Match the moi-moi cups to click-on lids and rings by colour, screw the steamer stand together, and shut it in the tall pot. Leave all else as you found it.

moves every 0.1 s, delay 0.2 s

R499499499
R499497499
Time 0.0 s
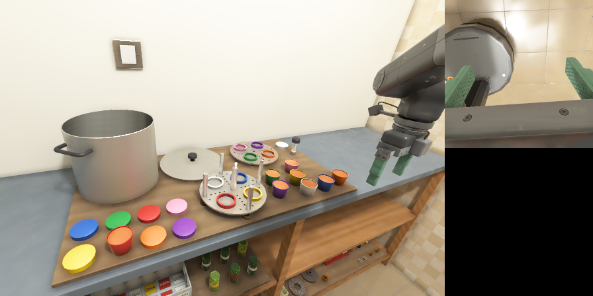C527 R607570361500600500589500546110e571460292

R499491499e500492500
R500484499e500483501
R500477499e500478500
R499473499e499478497
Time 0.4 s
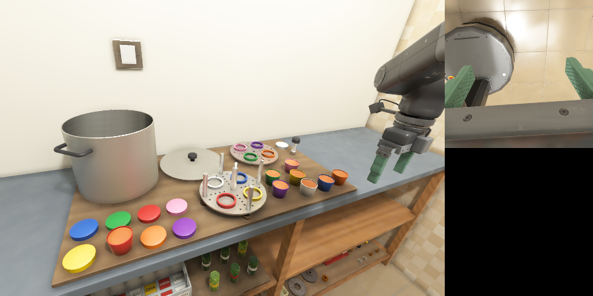C527 R607566361500600500589500546110e571456292

R499475499e499479498
R499479499e500480500
R500480500e500480500
R499480499e500480501
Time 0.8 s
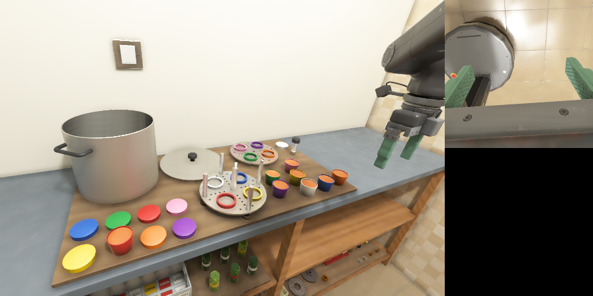C527 R607556361500600500589500546110e571447291

R499479499e500479500
R499480499e500479501
R500484499e501480503
R500491499e501487503
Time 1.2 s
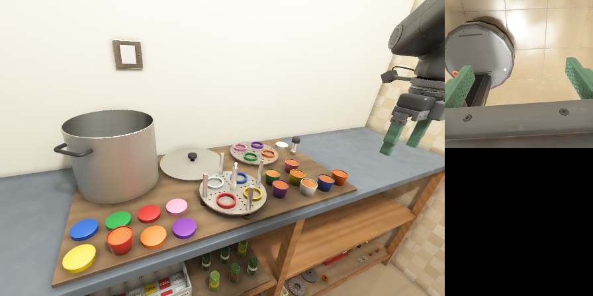C527 R607547361500600500589500546110e571438292

hold
hold
hold
hold
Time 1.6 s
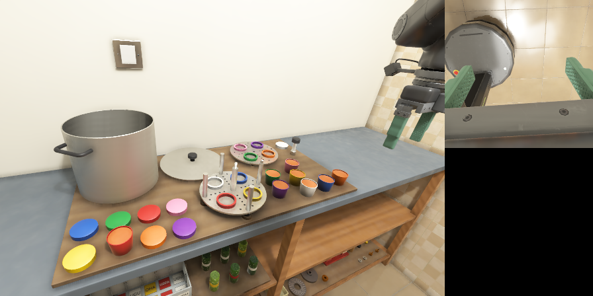C527 R607545361500600500589500546110e571435292

hold
B506499500
B518496500
R498500501 B534493500
B546490500
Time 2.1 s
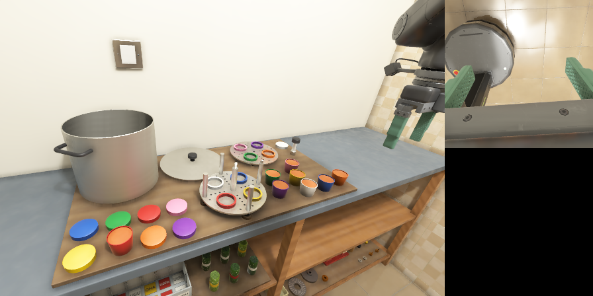C527 R607545362500600500589500546110e571435295

R498501503 B552488500
B552488500
B545490500
B533493500
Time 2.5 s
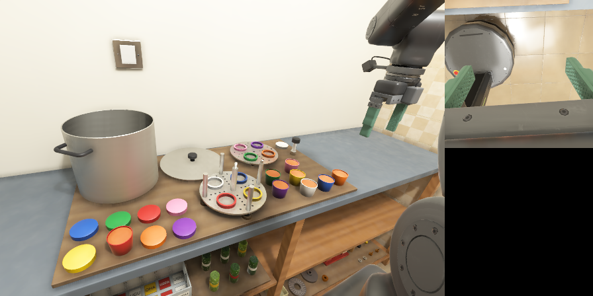C527 R601545382500600500589500546110e565435316

B517497500
hold
hold
hold
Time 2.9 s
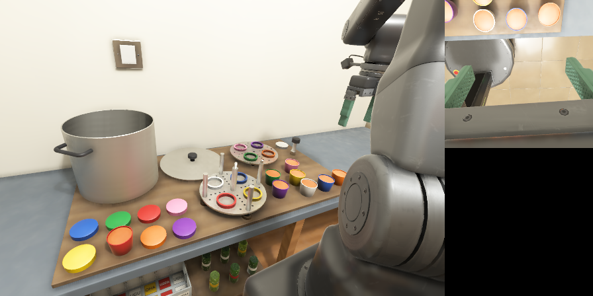C527 R598545394500600500589500546110e562435325

hold
hold
hold
hold
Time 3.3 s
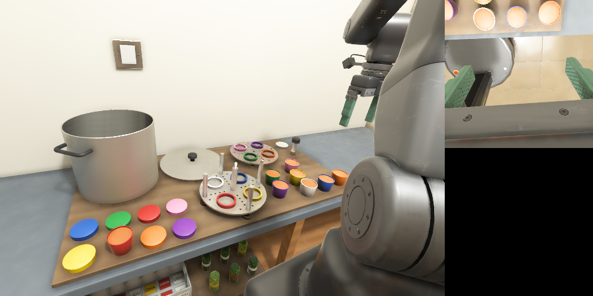C527 R598545393500600500589500546110e562435325

R498496505
R496495514500500500494
R493505527500501500500
R490519538500502500490
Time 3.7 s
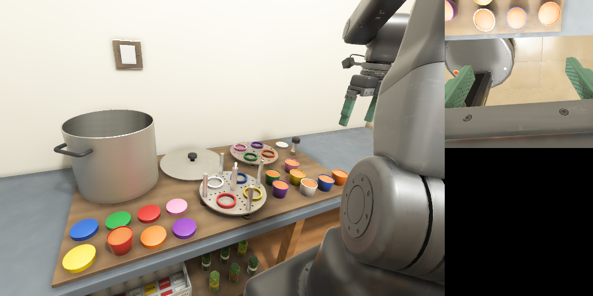C527 R598544395500600500589500546110e562436327

R488526545
R488527546500501500488
R488527546501501500500
R489527546501501500496
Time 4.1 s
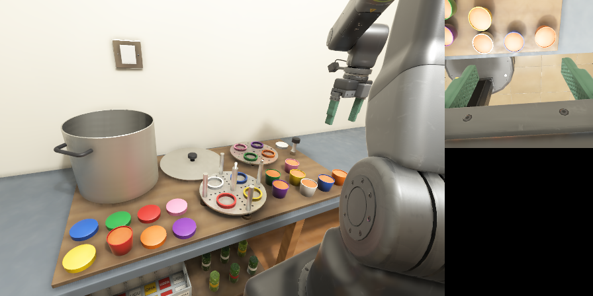C527 R593552412500600499590500544095e563444344

R489526546501502500500
R488526545501502500495
R488526545
R489526545501501500496
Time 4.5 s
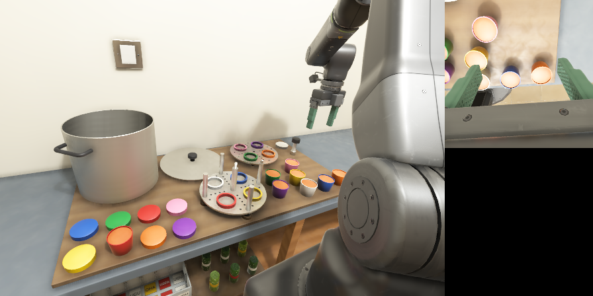C527 R588564433500600499591500542086e562456362

R489526545
R489526545501502500495
R489526546
R489526545501501500496
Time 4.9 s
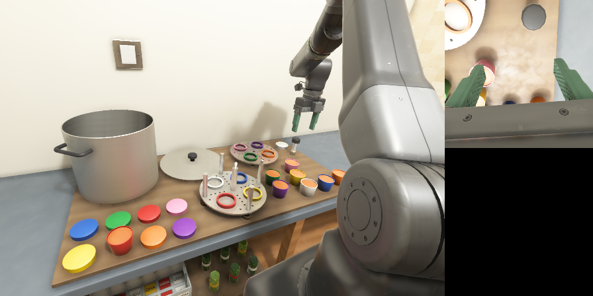C527 R583576453500600499591500541077e560473378

R489526544501501500500
R490525540501501500500
R493523527
R497519513
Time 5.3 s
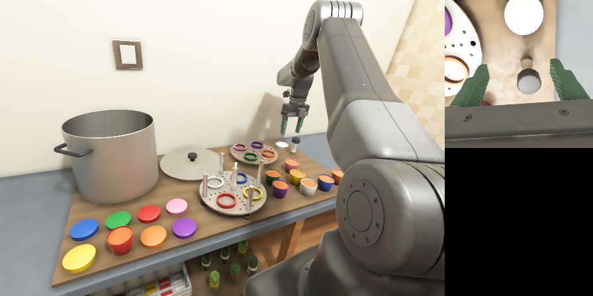C527 R578588472500600500592500539073e557496391

R499510504
hold
hold
hold
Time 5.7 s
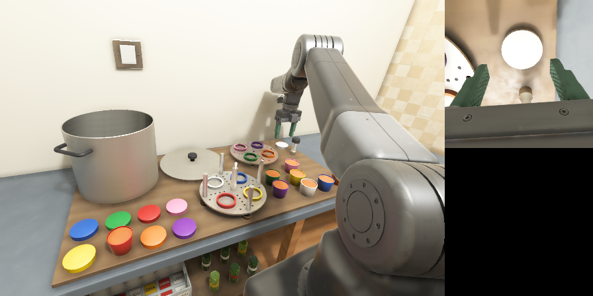C527 R577595478500600500592500539073e557503393

hold
hold
R499498498
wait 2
R500499498
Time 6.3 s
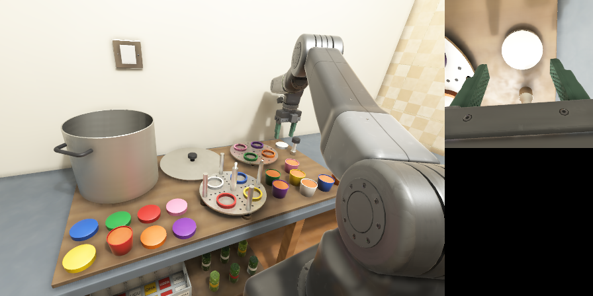C527 R577595478500600500592500539073e557502393

hold
R500500499
R501507502
R502515504
R502522503
R501523501500501500500
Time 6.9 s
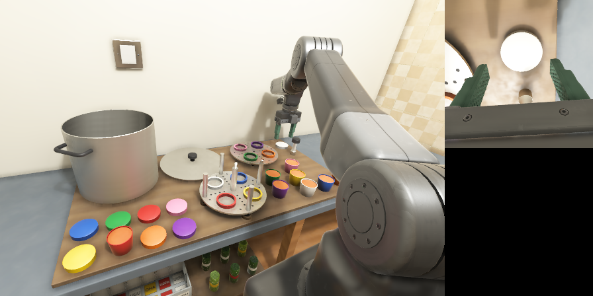C527 R577598479500600500592500539073e557506394

R500519500
R500513499
R500506499
hold
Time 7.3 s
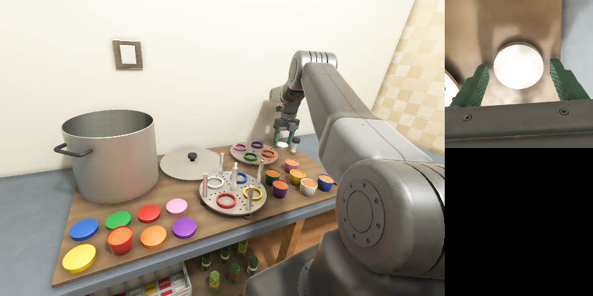C527 R578607480500600500593500538073e558513396

hold
R499498498500500500472
hold
R499499499
hold
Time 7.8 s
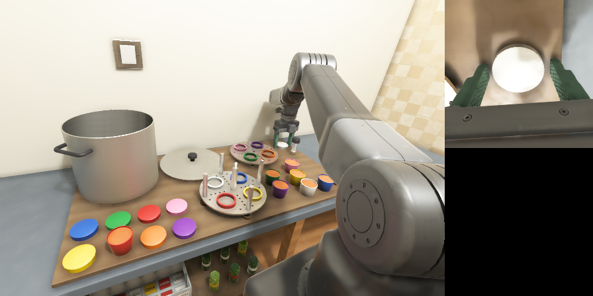C527 R578607480500600500593500538073e558513396

hold
hold
hold
hold
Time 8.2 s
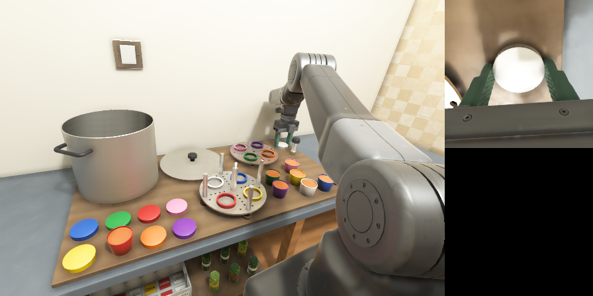C527 R577608480500600500593500538058e558513396

R500487499
R500474499
R500460498
R499453496
R499454487
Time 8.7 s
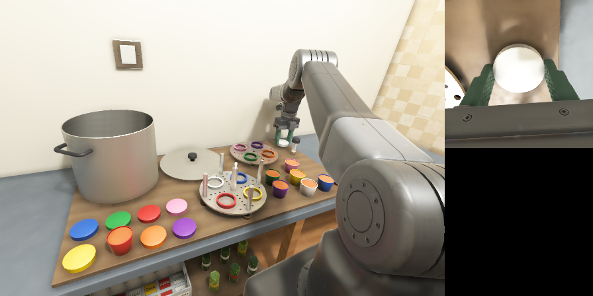C527 R578600480500600500593500538058e558507395

R499463476
R499479461
R498494450
R497501445
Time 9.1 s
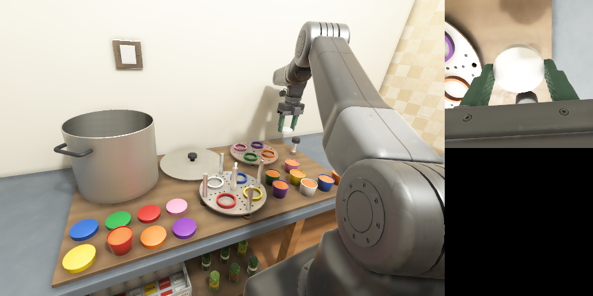C527 R577583473500600500593500538058e557488387

R497501445
R498502445
R498502444
R498502444
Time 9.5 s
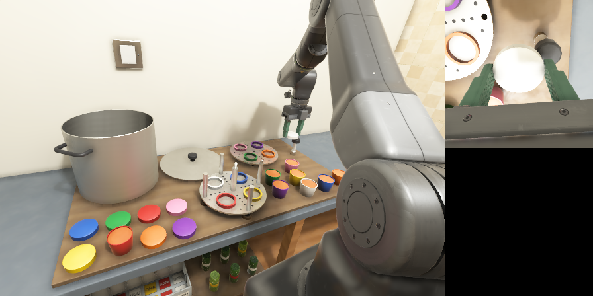C527 R577584450500600501593500538058e557469375

R497501445
R497502445
R498502445
R498501445
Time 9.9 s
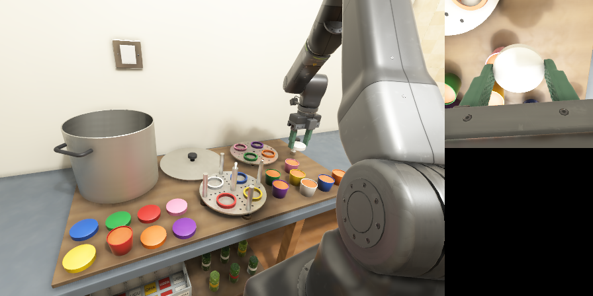C527 R577585427500600500593500538058e557458364

R498501446
R498502447
R498503452
R498508465
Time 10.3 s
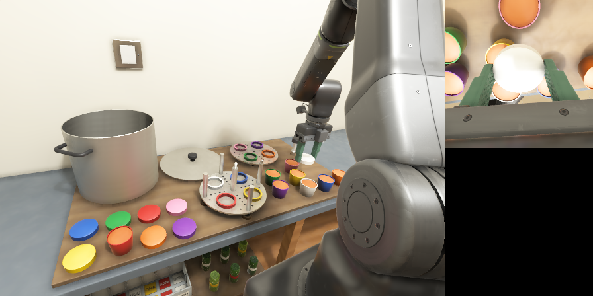C527 R576586403500600500593500538058e557450354

R499513480
R499510492
hold
hold
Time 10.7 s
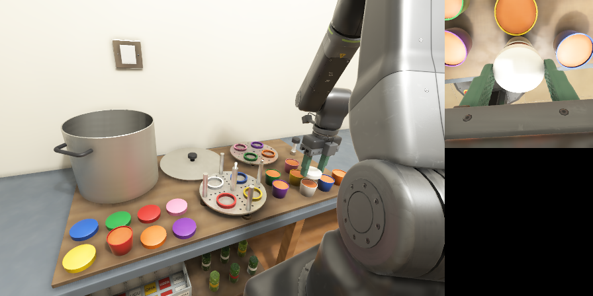C527 R576590391500600500593500538058e557449353

hold
R500507500
R501515500
R500518500
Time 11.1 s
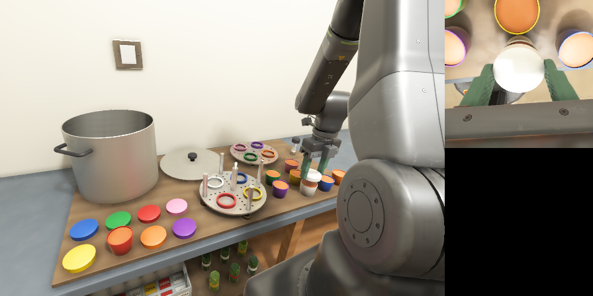C527 R576592391500600500593500538058e557450354

R500515499
R500512499
R500511499
R500513498
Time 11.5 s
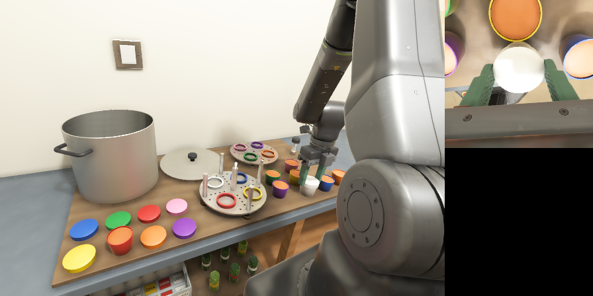C527 R576598391499600500593501538058e558454360

R500516498
R500516498
hold
hold
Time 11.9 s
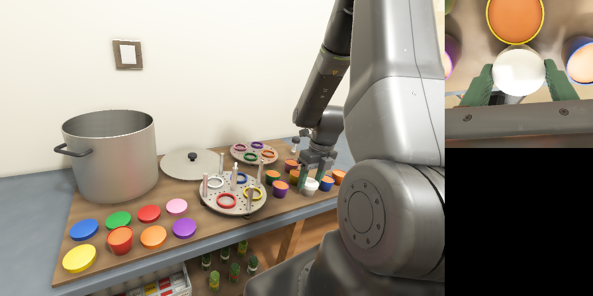C527 R576601391500600500593500538058e558456362

R500496499
R500482499
R499463499
R497450498
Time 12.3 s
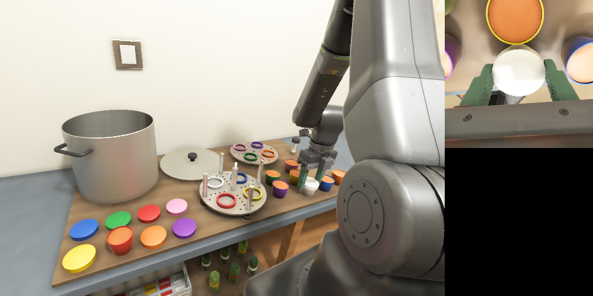C527 R576598391500600500593500538058e558454359

R490447498
R481450498
R467459498
R456470498
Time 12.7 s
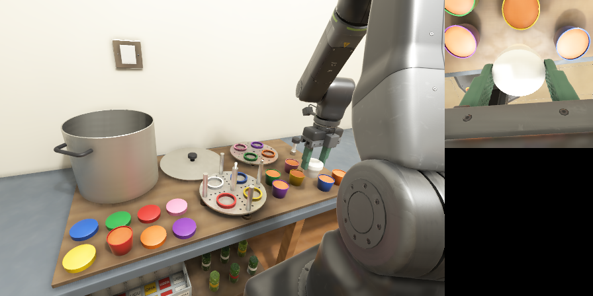C527 R572577390500600500593500538058e554441341

R450480498
R447487498
R446490498
R445490498
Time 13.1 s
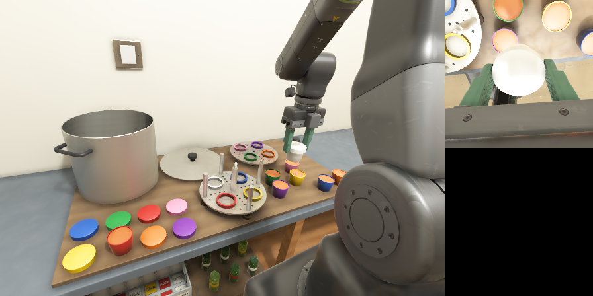C527 R552567389500600500593500538058e546437331

R445490498
R445490498
R446490498
R446492498
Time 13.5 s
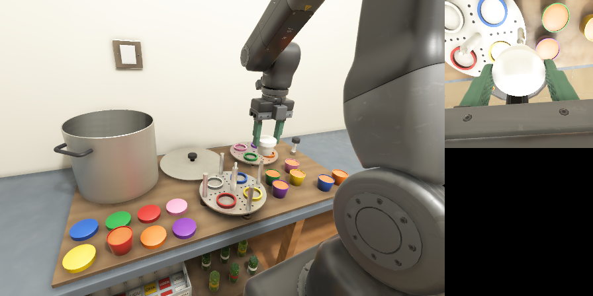C527 R528562388500600500593500538058e538436326

R446498498
R448507498
R459524499
R473540500
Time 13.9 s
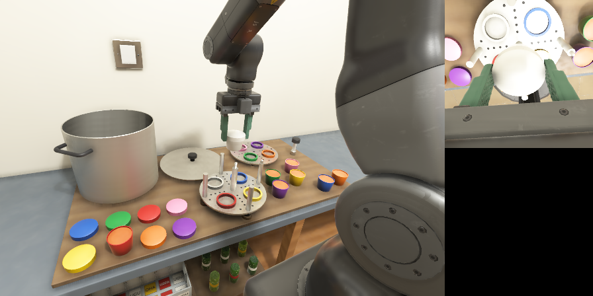C527 R505562387500600500593500538058e529438325

R487549500
R496549499
R500540499
R501527499
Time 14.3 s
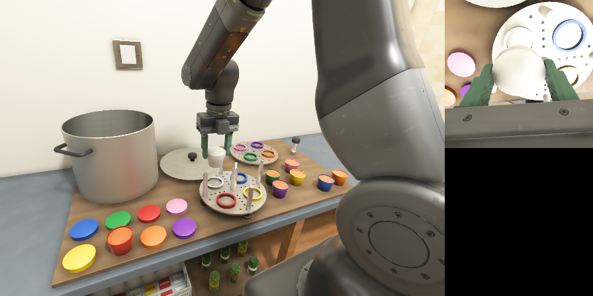C527 R498581387500600500593500538058e517446337

R502513499
hold
hold
hold
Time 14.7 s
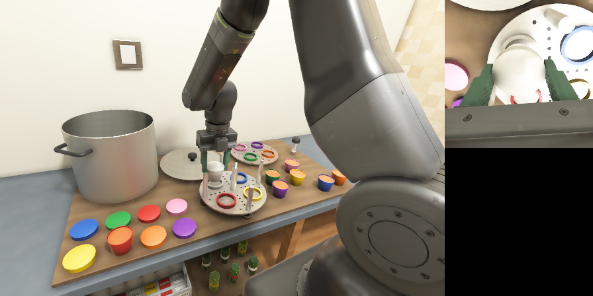C527 R498588387500600500593500538058e513450341

hold
hold
R501500500
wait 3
R501505500
R501512500
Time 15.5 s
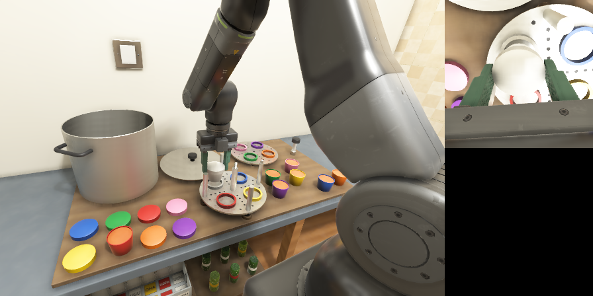C527 R498588387500600500593500538058e513450342

R501514500
R501512499500500500514
hold
hold
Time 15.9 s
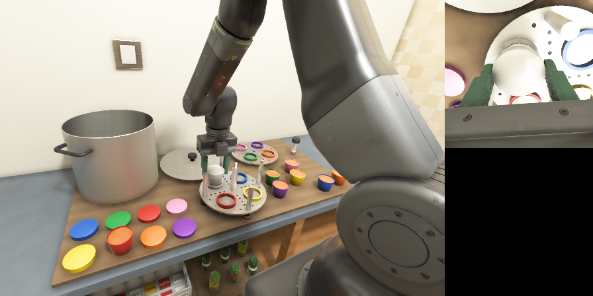C527 R498593387500600500593500538058e511454345

R500501499
hold
hold
hold
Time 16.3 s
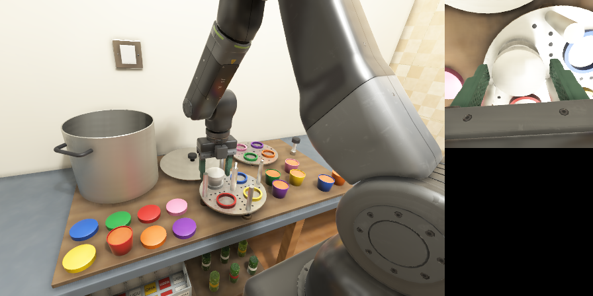C527 R498595387500600500593500538072e510454345

hold
R501487499
R500474499
R498461496501499500500
R492457492500497500500
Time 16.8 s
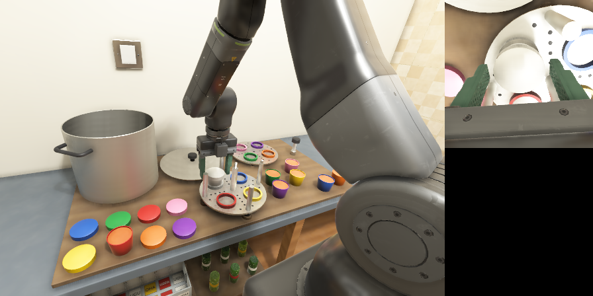C527 R498589387500600500593500538072e513451342

R480469481500495500500
R467486470500492500500
R461499464500490500500
R460505463500490500500
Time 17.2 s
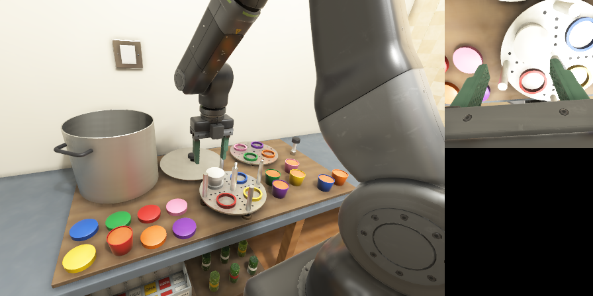C527 R490576379500600501589500545072e515444330

R460508463500490500500
R460508463499490500500
R461507463499490500500
R460507463500490501500
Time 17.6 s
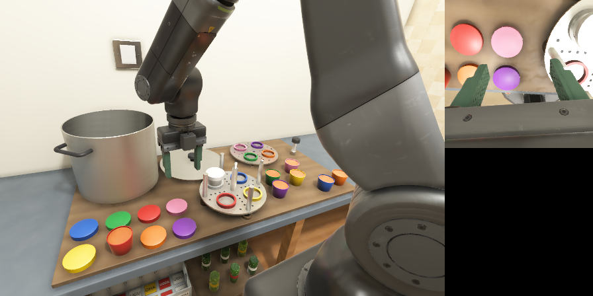C527 R473579363501600500582499558072e506445322

R460507463500490501500
R461507463499490500500
R461507463499490500500
R461507464500490501500
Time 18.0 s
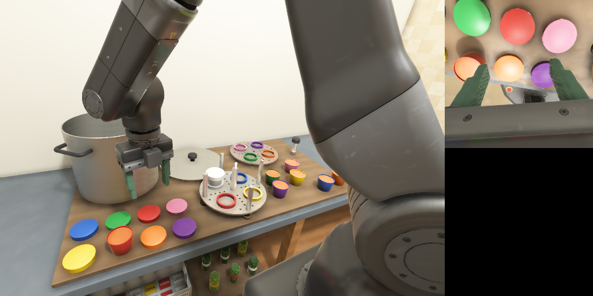C527 R455583347501600500572499569072e496448313

R461506464500490501500
R461507464500490501500
R464512466499491501500
R469516471499492500500
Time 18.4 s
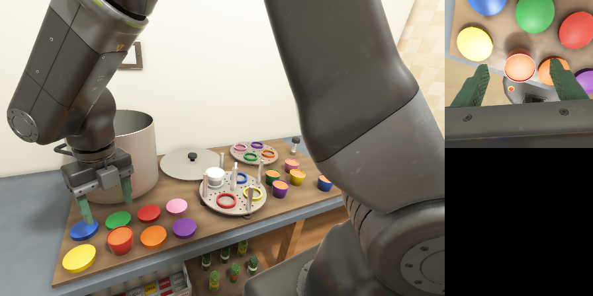C527 R438586331500600501561499579072e487453304

R480519481500495500500
R491520491500497501500
R499513498
hold
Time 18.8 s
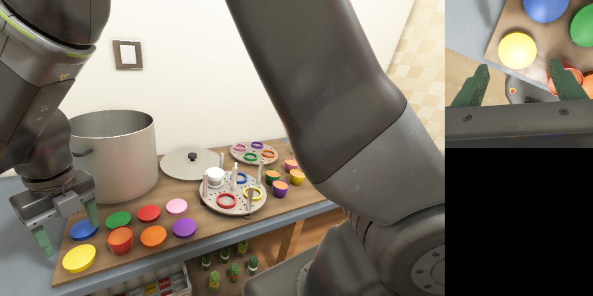C527 R429594322501600501554499584072e478460300

hold
hold
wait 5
R502508500
R502516501
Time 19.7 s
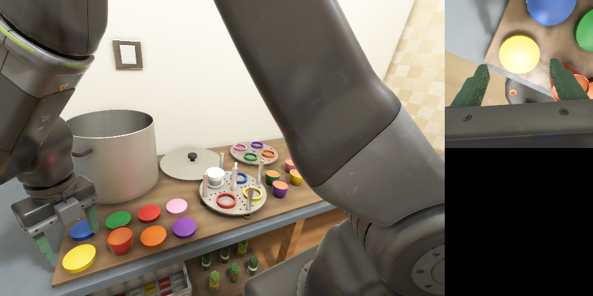C527 R429595322500600500554500584072e477460300

R502522501
R501523500
R501519500
R501513500
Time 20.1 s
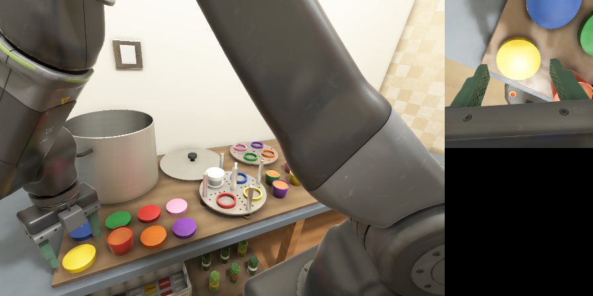C527 R429603322500600500554500584072e472466301

R501506500
hold
hold
R501499500500500500473
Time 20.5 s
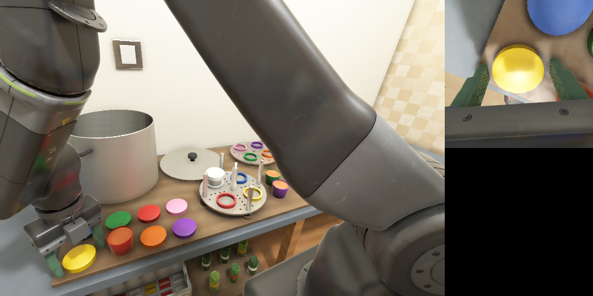C527 R429608322500600500554500584072e470469301

hold
hold
hold
hold
hold
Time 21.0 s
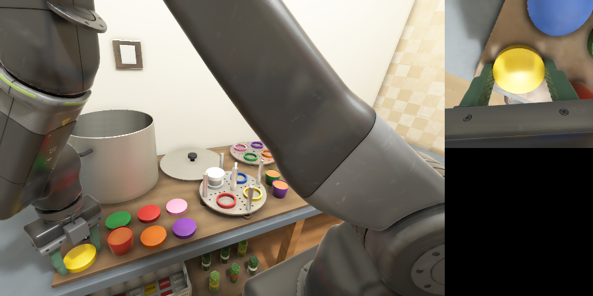C527 R429608322500600500554500584058e470469301

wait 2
R501488499
R502474500
R505460501500501500500
R509453504
R520454510500502500500
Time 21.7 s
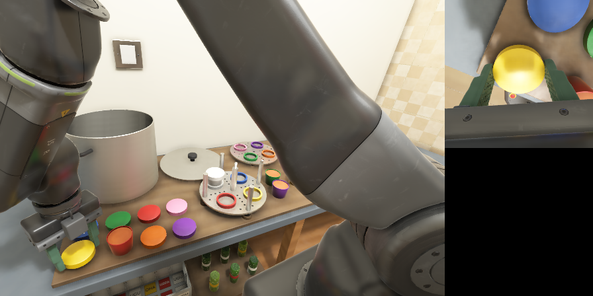C527 R429601322500600500554500584058e476462300

R532462517500503500500
R541474523500504500500
R546485525500505500500
R548492526500505499500
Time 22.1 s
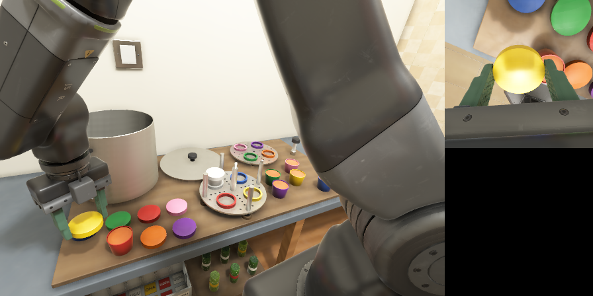C527 R439583328499600500557500582058e491449303

R549493527500505499500
R549494527500505500500
R549494526501505500500
R549494526501505499500
